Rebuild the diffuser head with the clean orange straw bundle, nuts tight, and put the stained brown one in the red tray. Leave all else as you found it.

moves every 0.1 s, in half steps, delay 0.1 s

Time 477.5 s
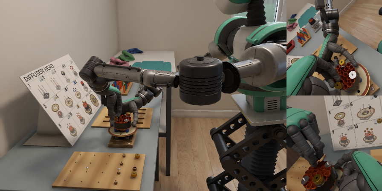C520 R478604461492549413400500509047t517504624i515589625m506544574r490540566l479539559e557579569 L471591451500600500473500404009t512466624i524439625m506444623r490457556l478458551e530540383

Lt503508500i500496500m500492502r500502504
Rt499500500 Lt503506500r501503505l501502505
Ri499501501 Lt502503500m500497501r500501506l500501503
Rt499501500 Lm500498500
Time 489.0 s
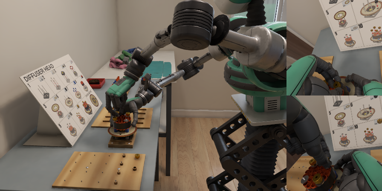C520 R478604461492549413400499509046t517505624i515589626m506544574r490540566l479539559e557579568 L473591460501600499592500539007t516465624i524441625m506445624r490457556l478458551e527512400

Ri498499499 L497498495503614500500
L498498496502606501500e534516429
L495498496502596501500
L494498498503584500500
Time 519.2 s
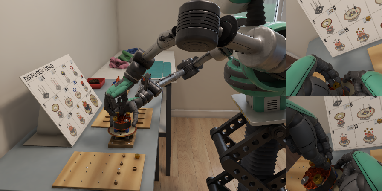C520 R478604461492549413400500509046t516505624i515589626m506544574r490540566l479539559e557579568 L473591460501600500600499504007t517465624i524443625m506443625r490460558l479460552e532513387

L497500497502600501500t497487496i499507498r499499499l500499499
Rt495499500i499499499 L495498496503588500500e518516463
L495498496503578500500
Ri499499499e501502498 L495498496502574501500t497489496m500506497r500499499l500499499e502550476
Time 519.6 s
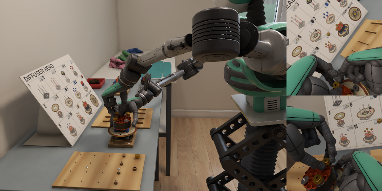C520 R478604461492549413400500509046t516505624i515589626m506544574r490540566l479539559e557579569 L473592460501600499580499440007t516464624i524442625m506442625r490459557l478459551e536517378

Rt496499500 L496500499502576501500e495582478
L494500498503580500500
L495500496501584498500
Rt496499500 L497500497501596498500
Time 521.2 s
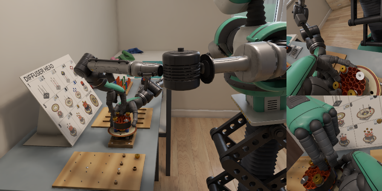C520 R478604461491549413400499510047t517504624i515588626m506544574r490540566l479539559e557579569 L472592460500600499447499415013t514467624i524440625m507438625r490459556l478458550e525538393

L498498499502378501500t500502500i500495500e555472395
L500498500504390501500i500496500r500500501l500501501e545456425
Rt498499500 L502498501504404501500i500498500r500500503l500501501
L502500501503416500500t500501500r500501503l501503503e526448472
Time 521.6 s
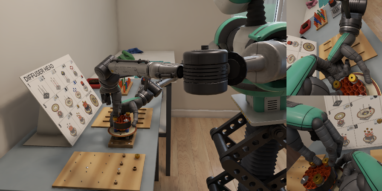C520 R478604461492549413400499509047t517504624i515589625m506544574r490540566l479539559e557579569 L472591460500600499518499402019t514470624i524436625m507436625r490459556l478458551e533532379

Rt498499500 L499496502502420501500m499500500r500501507l501502506
L500498500500420500500
L501500498500422500500t501501500e501450517
Rt498500500 L498500499500418500500m500499500r500500502l500500503
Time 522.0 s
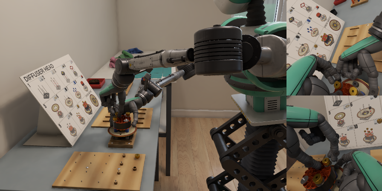C520 R478604461492549413400499509047t517504624i515589625m506544574r490540566l479539559e557579568 L473592460500600500570500428020t514471624i524435625m506436625r490460563l479461557e537522376

Rt499500500i498499500 L497500500500410500500r500500502l500500502
Rt499501500 L497500500500402500500
L499500502498392499500e466480571
L499500502498380499500
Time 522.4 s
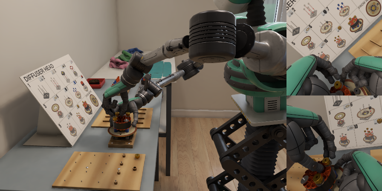C520 R478604461491549413400499509047t517504624i515589625m506544574r490540566l479539559e557579568 L473591460500600501600500492021t515471624i524435625m506435625r490460566l479461559e532515387

L499500502497374500500e459494607
Rt499501501 L502502501497374500500i499501500
L502500501497374500500
L502502501498374499500e476532600
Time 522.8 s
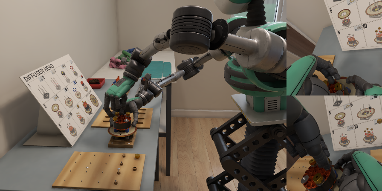C520 R478604461491549413400499509047t518505624i515589625m506544574r490540566l479539559e557580568 L472591460499600501578500563022t515471624i524435625m506435625r490460566l479461559e526515402

Rt499501500i498499501 L504504501500374497500
L507506501500372497500t500499500i500501500m499500501
Ri498500500 L506506500501372498500t500496500i500505500m499503501
L503504500501378498500t500496500e499546567
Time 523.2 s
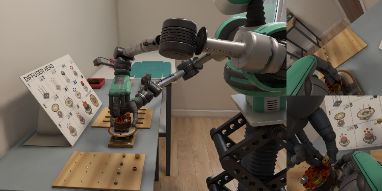C520 R478604461491549413400499509046t518505625i515588626m506544574r490540566l479539559e557580569 L473591460499600500488500599020t515471624i523436625m506435625r490460566l479461559e521527424

L502502501501416498500t500496500i500505500m500505500
L502500501500462500500t500499500i500501500m501500500
L501502498t500495498i500501499m500501499r500500499l500500499
Lt501490497i499503498m500503498r500500497l500500497
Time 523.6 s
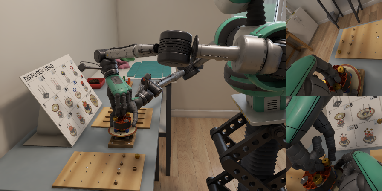C520 R478604461491549413400499509046t518505625i515588626m506544574r490540566l479539559e557579568 L473592460500600499442500581014t515469625i523441625m506440625r490460566l479461559e521530430

Rt499499499i498501499 Lt501486496i499505498m499505498l501500497
Lr500500497
L501500498501504498500i500504499m500503499r500500497l501499498
L500500497501540498500t501488496i500505499m500504499l501499498e500478484
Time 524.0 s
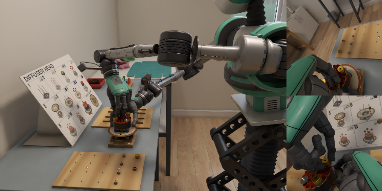C520 R478604461491549413400499509046t518505624i515588625m506544574r490540566l479539559e557580568 L473592460500600500442500581009t515466624i523443624m506442624r490460563l479461556e521530430

L500500497500588500500r500500497l500500498
L500498497500618500500t501488496r500500497l500500498
L498498496498626499500l500500498e507448430
Rt499500501 L498500496498626499500t499488496r500499498l500499498e513444425
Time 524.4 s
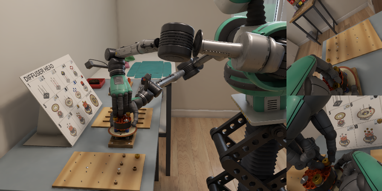C520 R478604461492549413400499509046t518505624i515589625m506544574r490540566l479539559e557579568 L473592461500600500500500600007t517466624i524444625m506443624r490460559l479460554e522521419

Ri497501501 L498500496500626500500t497488496l500499498
L498498496501628498500
Rt499500500 L498498496501628498500i499503499r499499499l500499499e528478398
L500498494500626500500
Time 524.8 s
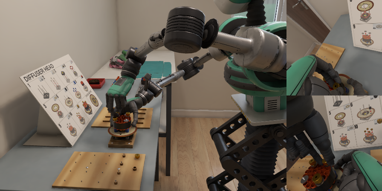C520 R478604461492549413400499509046t518505625i515589626m506544574r490540566l479539559e557579568 L472592461500600500570500571007t519466624i524444624m506444624r491459558l479459552e525515406

Ri498501499 L501500496500626500500t494489496m500504498r499499499e540498397
L500500494500620500500
L500498494502610501500t492490497i499505498m500503499r500499499
L501500496503600500500e529518441
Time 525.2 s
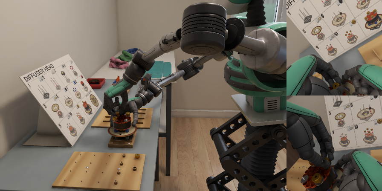C520 R478604461492549413400499509046t518505624i515589626m506544574r490540566l479539559e557579568 L472591461501600499600499492006t520464623i523444625m506443624r490458557l478459551e532514386

Rt498499500 L497500497502588501500
Ri498501499 L496498499502580501500i498508497r500499499
L499500502502578501500t499489497i498510497e501556477
L499500502503580500500t502491498e496582481
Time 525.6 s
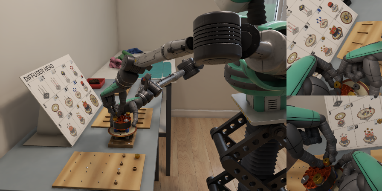C520 R478604461491549413400499509047t518505624i514589625m506544574r490540566l479539559e557579568 L473592460501600499575499434006t512464623i524441625m506445624r490457556l478459551e536518378

L499500502503582500500t502492498m501500500e488596495
Ri499500500 L499500502502586501500t503493498i498508497e481594516
L500502500500602500500t503494498i499506498m501498501
L500502500500616500500t502495498m500497501
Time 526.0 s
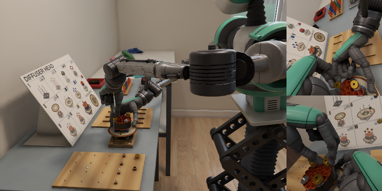C520 R478604461491549413400499509047t518504625i515589625m506544574r490540566l479539559e557579568 L472592460500600499519499402007t513465624i524441626m506445623r490457556l478459551e532539380

L500502503500624500500t501495498i498509497m500499500
L502502501500618500500t500494498
L500498500500576500500t501492498i498509497m500502499
Rt498500499 L500498500500532500500t500489497m500503499
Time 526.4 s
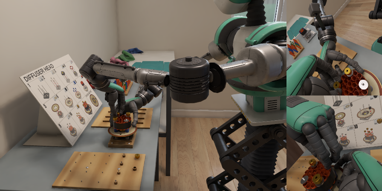C520 R478604461491549413400499509047t518504625i515589625m506544574r490540566l479539559e557579568 L473592461500600500447500415008t515466624i524442625m506443624r490457556l478458551e525542396

Lt500488496i499509497
Ri498501501 Lt500487496
Rt499501500 Lt500491497i499506498m500502499
Lt500497499i499501499m500501499
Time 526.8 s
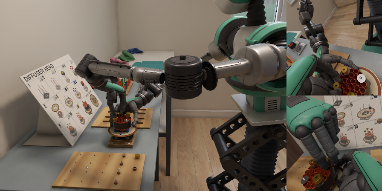C520 R478604461491549413400499509047t517504624i515589625m506544574r490540566l479539559e557579568 L473592460500600501436501423008t515466624i524443625m506443624r490457556l478458551e523542400

Lt500501500i500499500m500499500
Lt500501500i500498500
Ri498501499 Lt500502500i500498500m500498500
Lt500502500i500497500m500497500
Lt500506500i500493500m500493500r500501501l500501501
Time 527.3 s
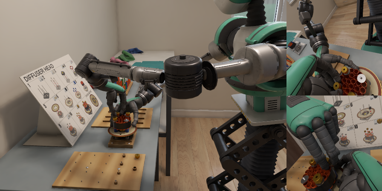C520 R478604461491549413400499509047t517505624i515589626m506544574r490540566l479539559e557579568 L473591461500600500436500423012t515468624i524441625m506442624r490457556l478458551e523542400

Rt499501500 Lt500504500r500501502l501502503
Rt499501501 Lm500495501r500502506l500502505
Lr500501504l500501504
Ri498500500 Lr500503504
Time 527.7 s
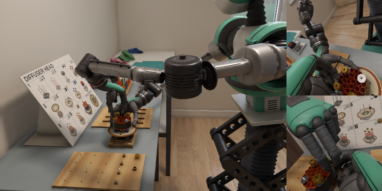C520 R478604461492549413400499509047t517505624i515589625m506544574r490540566l479539559e557579568 L473591461500600500436500423023t515473624i524434625m506435624r490458558l479460554e523542400

Rt499501500 Lm500499500r500501505l501500502
hold
Ri498500499
Ll500500502
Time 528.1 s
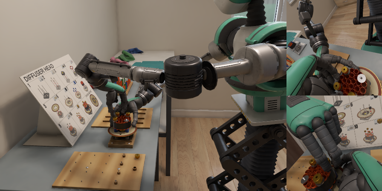C520 R478604461492549413400499509046t518505625i515589626m506544574r490540566l479539559e557579568 L473592461500600500436500423024t515473624i524434625m506434625r490460565l479461557e523542400

Rt499500500i498499499 L498498499500498500500t500502500i500498500m500498500r500500501
L502480491500486500500l500500502
Ri498499500 L508464481500470500500
L516472459500440500500e540484397
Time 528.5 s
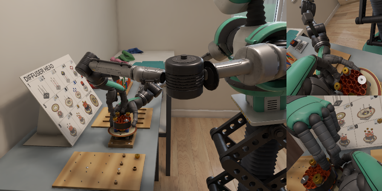C520 R478604461492549413400499509046t518505625i515589625m506544574r490540566l479539559e557579568 L473588459500600500444500417028t515474624i524432625m506432625r490460566l478461559e525541395

L525488443500412500500e568486364
L531500432500396500500e589488358
Rt499499499 L534502432501392498500e597486375
L533502433501392498500
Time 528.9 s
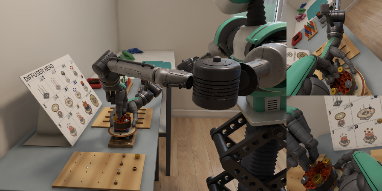C520 R478604461491549413400499509046t518505625i515589625m506544574r490540566l479539559e557579568 L478587448500600499499499400028t515475624i524432625m506432625r490460566l478461559e536539374

L533500433501392498500
Rt499499500i498499501 L534502435501394498500
L533506436501394498500
L532518438500394500500
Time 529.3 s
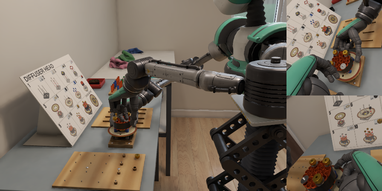C520 R478604461491549413400499509047t518505624i515589626m506544574r490540566l479539559e557580568 L485587434500600500569500428028t515475624i524432625m506432625r490460566l478461559e557536356

Ri498499500 L529532438498396499500
Rt499500500 L520556451498420499500
Rt499501500 L513576469498448499500
L507578485498476499500
